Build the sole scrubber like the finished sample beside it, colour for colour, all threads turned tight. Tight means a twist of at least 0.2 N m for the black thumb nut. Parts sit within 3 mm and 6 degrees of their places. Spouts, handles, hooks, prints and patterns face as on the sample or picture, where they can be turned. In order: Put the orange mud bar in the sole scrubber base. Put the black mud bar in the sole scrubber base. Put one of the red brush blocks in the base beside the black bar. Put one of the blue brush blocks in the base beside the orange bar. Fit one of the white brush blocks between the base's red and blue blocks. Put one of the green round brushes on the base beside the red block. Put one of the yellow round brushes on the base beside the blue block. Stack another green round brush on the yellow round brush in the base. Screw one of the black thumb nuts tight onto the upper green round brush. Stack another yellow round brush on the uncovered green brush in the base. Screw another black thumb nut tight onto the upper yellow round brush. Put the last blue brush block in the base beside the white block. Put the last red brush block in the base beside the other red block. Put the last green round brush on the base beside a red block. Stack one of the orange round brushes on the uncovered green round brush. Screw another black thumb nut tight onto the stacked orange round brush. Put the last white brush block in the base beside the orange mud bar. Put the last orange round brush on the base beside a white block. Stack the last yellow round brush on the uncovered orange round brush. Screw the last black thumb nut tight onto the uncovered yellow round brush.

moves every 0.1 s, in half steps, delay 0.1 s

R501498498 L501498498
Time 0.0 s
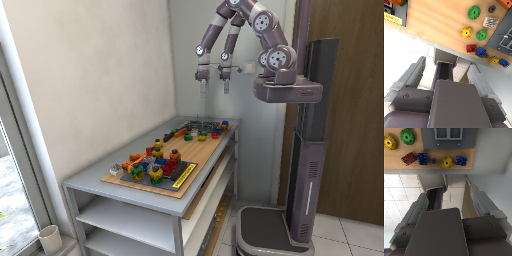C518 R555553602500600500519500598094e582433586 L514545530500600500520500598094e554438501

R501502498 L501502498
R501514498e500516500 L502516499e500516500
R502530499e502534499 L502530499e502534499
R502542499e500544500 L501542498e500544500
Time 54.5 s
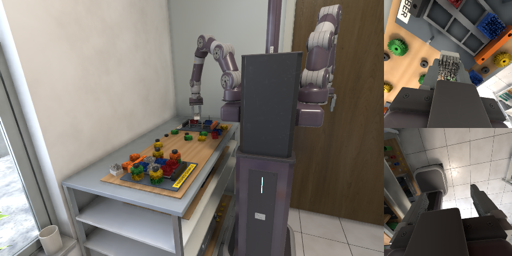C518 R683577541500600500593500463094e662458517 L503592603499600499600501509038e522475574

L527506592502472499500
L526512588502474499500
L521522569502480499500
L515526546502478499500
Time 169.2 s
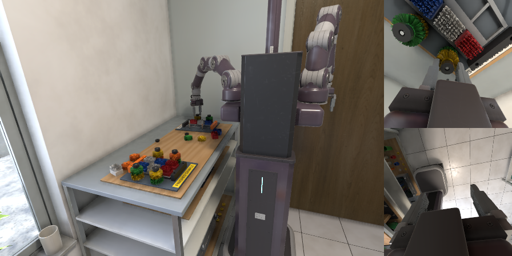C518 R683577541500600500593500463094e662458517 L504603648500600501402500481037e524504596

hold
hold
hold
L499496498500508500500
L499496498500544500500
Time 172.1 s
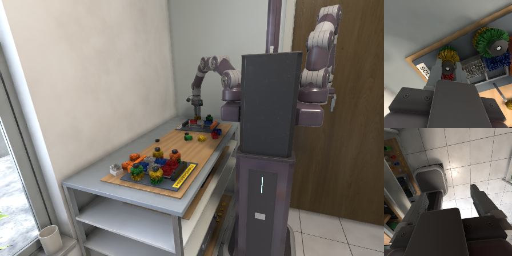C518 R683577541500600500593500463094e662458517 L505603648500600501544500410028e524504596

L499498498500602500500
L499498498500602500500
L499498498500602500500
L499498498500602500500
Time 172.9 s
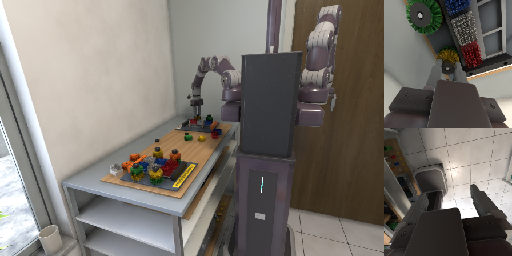C518 R683577541500600500593500463094e662458517 L505603648500600501417500444028e524504596

hold
L499498498500500500510
hold
hold
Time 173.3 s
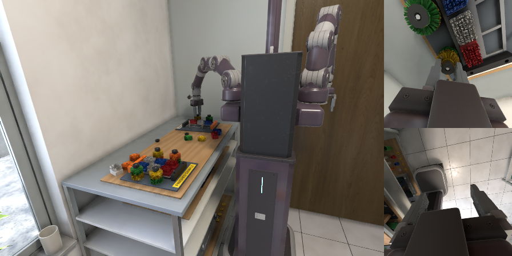C518 R683577541500600500593500463094e662458517 L504603648500600501416500446038e524504596

hold
L501498496500492500500
L501498496500454500500
L501496498500416500500
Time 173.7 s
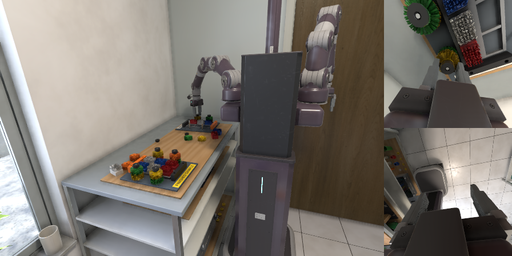C518 R683577541500600500593500463094e662458517 L504603648500600500417500444038e524504596

L501496498500400500500
L499498498500396500500
L499498498500394500500
L501498498500394500500
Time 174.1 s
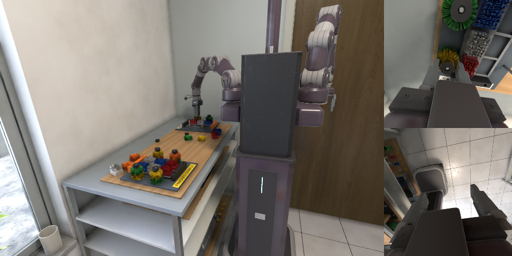C518 R683577541500600500593500463094e662458517 L504603648500600500474500403038e524504596

L501496498500396500500
L501496498500396500500
L501498498500396500500
L501498498500396500500
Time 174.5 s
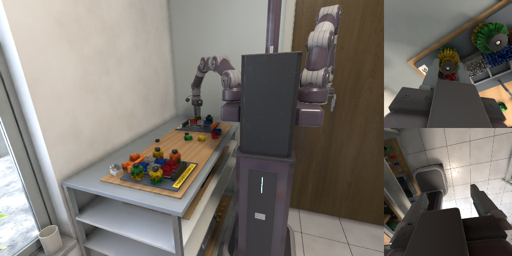C518 R683577541500600500593500463094e662458517 L504603648500600501552500415038e524504596

L501498498500394500500
L501498498500394500500
L501498498500396500500
L499496498500396500500
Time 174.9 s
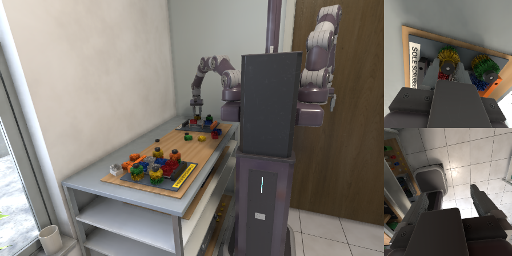C518 R683577541500600500593500463094e662458517 L504603648500600501598500479038e524504596

L499496498500396500500
L501498498500396500500
L501498498500396500500
L501498498500396500500
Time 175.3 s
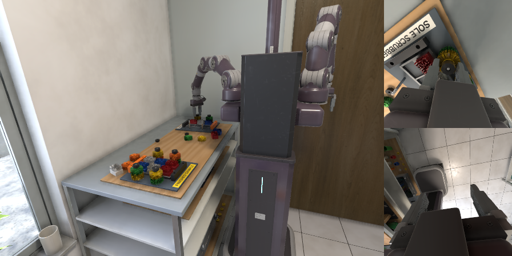C518 R683577541500600500593500463094e662458517 L504603648500600501583500556038e524504596

L501496498502396499500
L499496498502394499500
L499498498500394500500
Re499500498 L501498498500396500500e498496507
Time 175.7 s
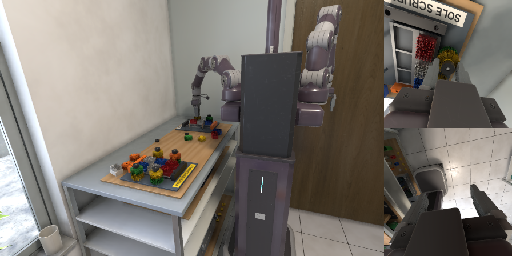C518 R683577541500600500593500463094e662458517 L504603648500600501517499599038e524504596

L502498499500396500500
L501498498500402500500
L501498498500440500500
L501496498
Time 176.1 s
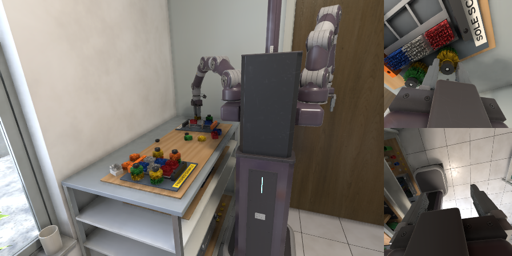C518 R683577541500600500593500463094e662459517 L504603648500600500443500582038e524503596

L501496498502498499500
L499496498502500499462
hold
L499498498
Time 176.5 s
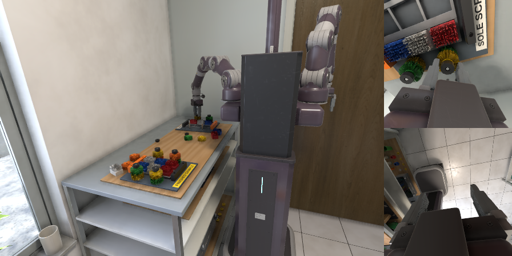C518 R683577541500600500593500463094e662459517 L504603648500600501435500576028e524503596

hold
L499498498500508500500
L499498498500546500500
L499498498500584500500
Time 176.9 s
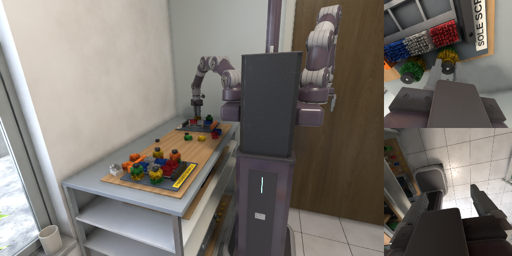C518 R683577541500600500593500463094e662459517 L504603648500600501437500578028e524503596

L499498498500600500500
L501498498501604502500
L501498498501606502500
L501498498500606500500
